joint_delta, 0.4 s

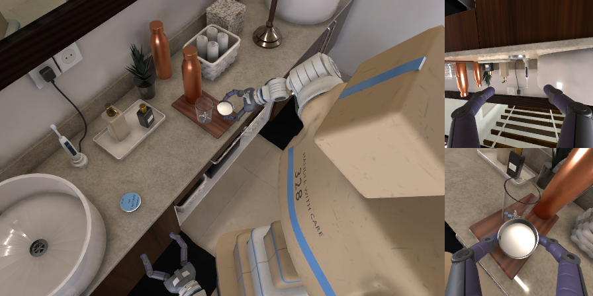R joints -43 5 59 105 -45 -10 97, 164 -569 73, 72 -25 -65, -9 -96 27, 62, tips 0 -40 146, 0 38 147. L joints 32 8 -82 50 14 24 -48, 447 -60 80, 51 -85 -14, 86 51 0, 86, tips 0 52 146, 0 -51 147. Torso joints 581. Camera 321 176 1045, -10 -50 -86, -99 14 3

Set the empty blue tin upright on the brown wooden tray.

R530514505482468433660485t500512498i500482497 L500500500500500500500501i500500500
